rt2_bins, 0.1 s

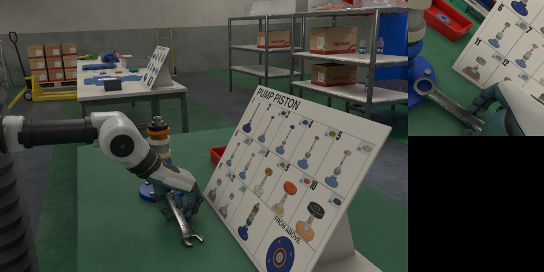R 473 -441 817, 3 8 -100, 100 -9 3, 26, tips 15 26 124, 24 67 126, 6 67 125, -10 40 66, -22 39 59. Base. Camera 241 -1144 1209, 38 88 -29, 91 -40 -4

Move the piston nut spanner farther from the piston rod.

0 128 128 128 128 128 128 208 128 129 128 128 126 128 128 126 128 128 128 128 128 128 128 128 128 128
